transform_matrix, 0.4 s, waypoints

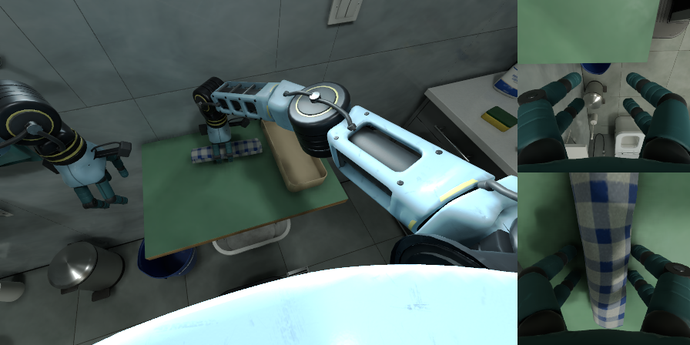R 574 -22 868, 0 0 -100, -100 7 0, 63, tips 18 -39 131, 19 40 131, -19 39 131, -19 -39 131. L 417 230 1022, 0 0 -100, -100 0 0, 52, tips 19 34 131, 19 -34 131, -19 -34 131, -19 34 131. Base. Camera 120 -16 1454, 50 -14 -86, -27 -96 0
right matrix: -0.071 -0.997 -0.002 0.574 -0.997 0.071 0.004 -0.022 -0.004 0.002 -1.000 0.868; gripper: 0.063; thumb: 0.018 -0.039 0.131; index: 0.019 0.040 0.131; middle: -0.019 0.039 0.131; ring: -0.019 -0.039 0.131
left matrix: -0.003 -1.000 0.004 0.417 -1.000 0.003 0.000 0.230 0.000 -0.004 -1.000 1.022; gripper: 0.052; thumb: 0.019 0.034 0.131; index: 0.019 -0.034 0.131; middle: -0.019 -0.034 0.131; ring: -0.019 0.034 0.131
base: 0.000 0.000 0.000

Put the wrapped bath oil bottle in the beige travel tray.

right matrix: -0.071 -0.997 -0.001 0.573 -0.997 0.071 0.004 -0.022 -0.004 0.002 -1.000 0.869; gripper: 0.060; thumb: 0.018 -0.037 0.131; index: 0.019 0.037 0.131; middle: -0.019 0.037 0.131; ring: -0.019 -0.036 0.131
